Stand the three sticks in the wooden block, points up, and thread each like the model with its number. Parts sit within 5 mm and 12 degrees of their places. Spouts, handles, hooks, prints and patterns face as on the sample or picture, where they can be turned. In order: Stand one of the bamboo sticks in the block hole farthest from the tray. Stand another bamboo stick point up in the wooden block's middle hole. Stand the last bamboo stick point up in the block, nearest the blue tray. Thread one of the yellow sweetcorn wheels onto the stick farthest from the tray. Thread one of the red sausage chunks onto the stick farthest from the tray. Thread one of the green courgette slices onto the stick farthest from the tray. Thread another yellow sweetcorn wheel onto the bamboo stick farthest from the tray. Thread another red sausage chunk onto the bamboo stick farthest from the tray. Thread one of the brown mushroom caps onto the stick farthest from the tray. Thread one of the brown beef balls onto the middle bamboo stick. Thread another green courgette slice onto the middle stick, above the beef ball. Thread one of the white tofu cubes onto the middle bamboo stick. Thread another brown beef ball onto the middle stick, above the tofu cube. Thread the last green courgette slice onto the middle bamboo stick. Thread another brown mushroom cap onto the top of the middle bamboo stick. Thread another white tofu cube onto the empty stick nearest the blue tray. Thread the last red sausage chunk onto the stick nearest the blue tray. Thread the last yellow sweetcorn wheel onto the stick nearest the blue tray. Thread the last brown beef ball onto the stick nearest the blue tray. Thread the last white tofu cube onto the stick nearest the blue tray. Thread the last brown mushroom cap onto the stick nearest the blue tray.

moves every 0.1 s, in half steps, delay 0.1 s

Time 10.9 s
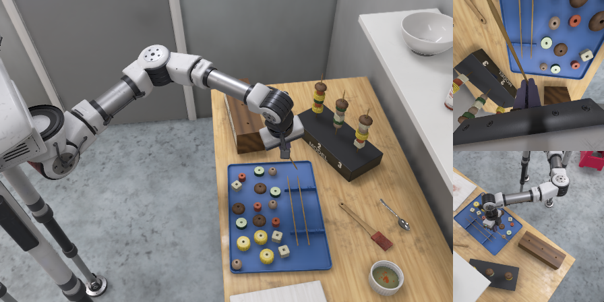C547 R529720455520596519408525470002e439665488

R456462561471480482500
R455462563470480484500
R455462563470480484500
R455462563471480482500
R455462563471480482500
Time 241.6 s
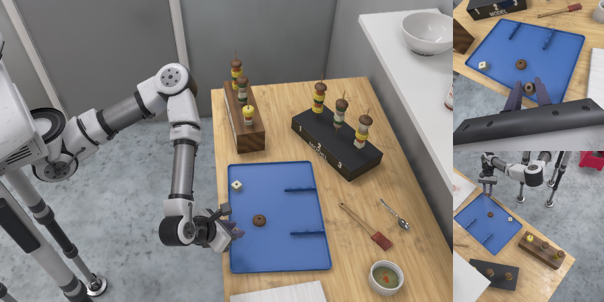C547 R496733400558571541559499420025e455656462

R504446596500516500500e418512631
R503446598500514500500e407516625
R503446598500514500500e396522616
R504444596500516500500e387516602
R503444598500516500500
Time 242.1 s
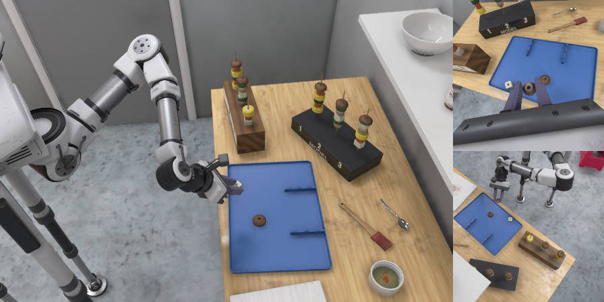C547 R497719425563571533548499412025e430659492

R502444598500514500500
R502446598500514500500
R504446596500516498500
R504446596500516498500
R504444596500516500500
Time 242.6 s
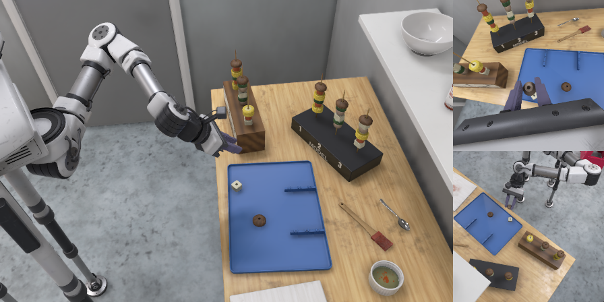C547 R497704450567570525535499406025e398660507

R504444596500516500500
R504444596502516500500
R502446596502514500500
R503448592500514500500
R503456580500512498500
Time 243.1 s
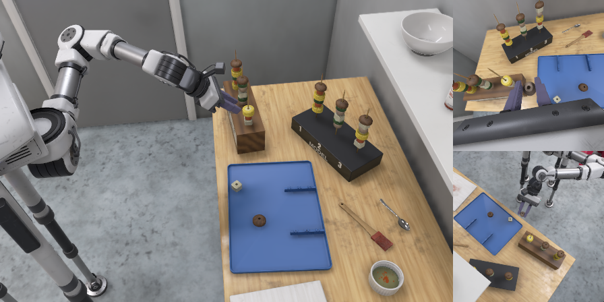C547 R497690475569570516522500403025e378664510

R502466562500510498500
R499482535
hold
R500500500
hold
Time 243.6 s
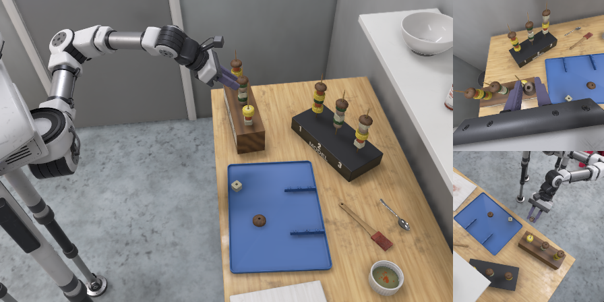C547 R498684486571570512517500401025e375666511

R504500503500500500508
R521502520
R540504538
R551506551
R549510550
